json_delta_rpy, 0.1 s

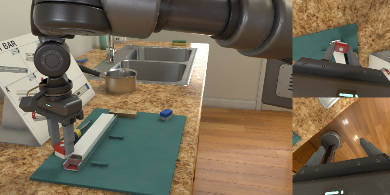R 409 -376 312, 0 0 -100, 0 -100 0, 110. L 499 441 72, 0 0 -100, 100 -7 0, 39. Camera -13 859 427, 52 -78 -35, -83 -55 0

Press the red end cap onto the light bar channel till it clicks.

{"left": {"position": {"x": -4.3, "y": -3.5, "z": 0.1}, "rotation": {"roll": 0.0, "pitch": 0.0, "yaw": 6.2}, "grip": 0.26}}
